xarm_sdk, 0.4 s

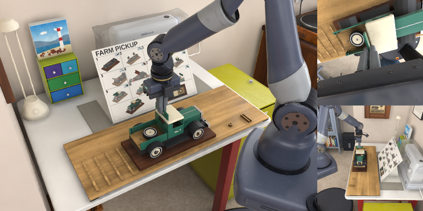R 454 -6 191, 0 -1 -100, -59 -81 1, 3. Camera 149 732 822, 31 -73 -61, -92 -39 0
arm.set_servo_cartesian([454.0, -6.3, 190.8, 179.7, -0.2, -36.3])
arm.set_gripper_position(23)

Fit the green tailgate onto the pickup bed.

arm.set_servo_cartesian([509.8, 56.4, 158.7, 180.1, -0.2, -35.8])
arm.set_gripper_position(3)
